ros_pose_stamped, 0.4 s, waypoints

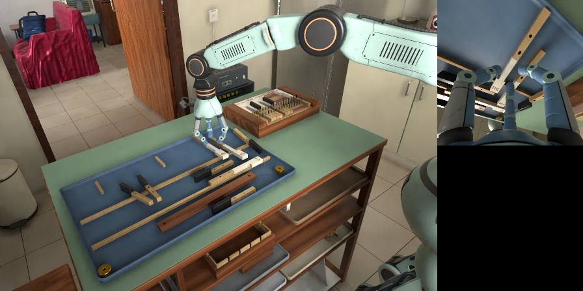R 586 326 875, -6 0 -100, 3 -100 0, 34, tips 0 -25 147, 22 12 146, -21 12 146. Base. Camera -158 784 1415, 70 -46 -55, -57 -82 -5
pose: {position: {x: 0.5860, y: 0.3259, z: 0.8746}, orientation: {x: 0.999, y: 0.014, z: -0.029, w: 0.002}}
gripper: {position: 0.0340}
thumb: {thumb_x: 0.0000, thumb_y: -0.0253, thumb_z: 0.1465}
index: {index_x: 0.0218, index_y: 0.0122, index_z: 0.1462}
middle: {middle_x: -0.0214, middle_y: 0.0122, middle_z: 0.1463}
base: {forward: 0.0000, left: 0.0000, turn_left: 0.000}

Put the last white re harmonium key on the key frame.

pose: {position: {x: 0.5845, y: 0.3237, z: 0.8479}, orientation: {x: 1.000, y: 0.010, z: -0.029, w: 0.001}}
gripper: {position: 0.0342}
thumb: {thumb_x: 0.0000, thumb_y: -0.0260, thumb_z: 0.1467}
index: {index_x: 0.0217, index_y: 0.0121, index_z: 0.1462}
middle: {middle_x: -0.0218, middle_y: 0.0123, middle_z: 0.1464}
base: {forward: 0.0000, left: 0.0001, turn_left: 0.000}
